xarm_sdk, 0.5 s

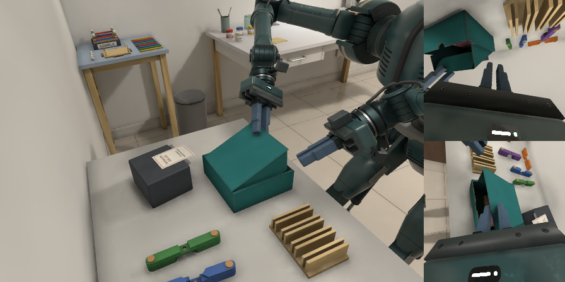R 491 -60 117, 39 68 -62, 82 4 57, 16. L 470 89 125, 87 -18 -46, 35 88 32, 10. Base. Camera 789 480 494, -25 -80 -55, -93 35 -7
right.set_servo_cartesian([490.9, -60.4, 117.0, 137.7, -32.9, 119.1])
right.set_gripper_position(126)
left.set_servo_cartesian([470.4, 89.5, 125.0, 145.3, 55.7, 128.5])
left.set_gripper_position(79)
base.move(0.0, 0.0, 0.0)

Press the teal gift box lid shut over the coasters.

right.set_servo_cartesian([476.9, -62.7, 93.7, 152.2, -37.6, 111.4])
right.set_gripper_position(275)
left.set_servo_cartesian([498.0, 111.1, 134.7, 150.4, 25.1, 107.0])
left.set_gripper_position(0)
base.move(0.0, -0.1, 0.0)
